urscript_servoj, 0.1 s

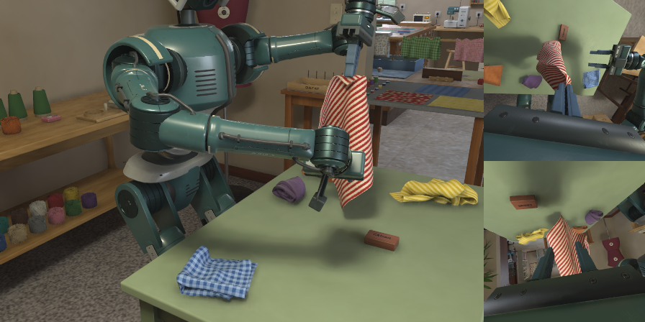R joints 84 41 -91 71 144 -75 -89, 514 -122 989, -23 79 -56, -96 -29 -1, 41. L joints 97 27 -63 89 -76 102 71, 459 57 1171, 2 -33 -94, 4 -94 33, 2. Torso joints 394. Base. Camera 849 -977 1362, -52 78 -35, 83 55 -2
servoj([1.4630, 0.7211, -1.5969, 1.2412, 2.5083, -1.3062, -1.5475]) # right
rq_move(160) # right
servoj([1.6946, 0.4655, -1.0936, 1.5533, -1.3314, 1.7848, 1.2311]) # left
rq_move(250) # left
set_torso([0.394])
set_base([0.000, 0.000, 0.0000])

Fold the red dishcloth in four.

servoj([1.4526, 0.6908, -1.5848, 1.2295, 2.5248, -1.2919, -1.5410]) # right
servoj([1.7540, 0.5016, -1.1100, 1.5158, -1.2751, 1.7847, 1.2619]) # left
rq_move(245) # left
set_base([0.000, 0.000, -0.0001])
